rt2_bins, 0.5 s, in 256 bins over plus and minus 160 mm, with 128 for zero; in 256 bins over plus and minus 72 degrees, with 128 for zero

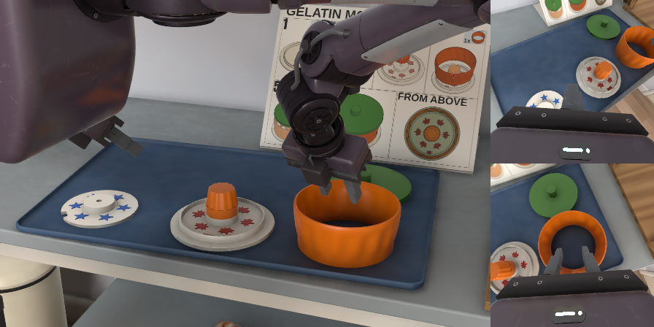R 446 -236 109, 54 -2 -84, -6 -100 -2, 38. L 387 96 135, 64 -31 -71, -43 -90 0, 0. Base. Camera -477 -595 599, 79 45 -41, 48 -88 -2

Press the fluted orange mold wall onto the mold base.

0 130 71 132 125 107 131 168 128 128 128 128 128 128 254 128 128 128
